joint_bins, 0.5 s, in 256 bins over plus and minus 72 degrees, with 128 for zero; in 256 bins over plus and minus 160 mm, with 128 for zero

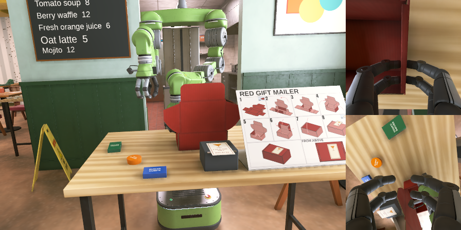R joints 3 -1 85 32 73 -161 -88, 537 -220 233, -1 2 -100, -92 39 1, 28, tips 18 -22 131, 18 22 130, -18 21 130, -18 -22 130. L joints -36 6 58 30 39 -116 164, 480 -95 55, 0 -1 -100, -1 -100 1, 4, tips 18 10 131, 18 -10 129, -18 -10 129, -18 11 130. Torso joints 722. Base. Camera 1500 -174 368, -97 6 -22, 7 100 -4

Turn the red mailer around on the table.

124 128 128 128 124 130 92 56 128 128 128 128 128 128 128 128 128 128 128 128 128 130 127 126 128 128 129 0 128 128 128 128 128 128 128 128 128 128 128 128 128 128 128 128
